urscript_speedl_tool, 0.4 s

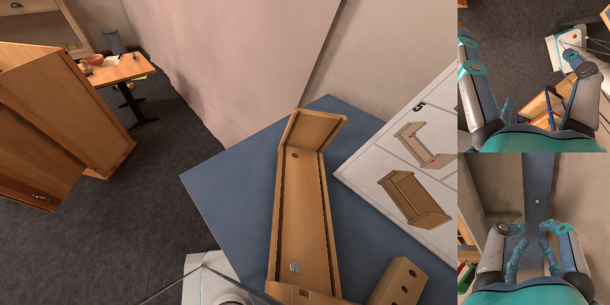R 585 55 91, 0 100 0, 99 0 -16, 28, tips 0 -20 123, 21 0 123, 0 21 123, -20 0 124. L -356 102 117, 0 100 2, 87 -1 50, 112, tips 0 63 123, 96 0 109, 0 -63 124, -95 0 109. Base. Head -5 52. Camera 308, 0 79 62, 100 0 0

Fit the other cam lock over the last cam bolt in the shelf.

speedl(in_tool([-0.017, 0.033, 0.203, -0.02, 0.02, 0.00]), a=5) # right
rq_move(199) # right
set_thumb([0.000, 0.000, 0.000]) # right
set_index([0.000, 0.000, 0.000]) # right
set_middle([0.000, 0.000, 0.000]) # right
set_ring([0.000, 0.000, 0.000]) # right
speedl(in_tool([-0.001, 0.001, 0.000, 0.00, 0.00, 0.00]), a=5) # left
rq_move(27) # left
set_thumb([0.000, 0.000, 0.000]) # left
set_index([0.000, 0.000, 0.000]) # left
set_middle([0.000, 0.000, 0.000]) # left
set_ring([0.000, 0.000, 0.000]) # left
set_base([0.000, 0.000, 0.000])
set_head([0.00, 0.00])
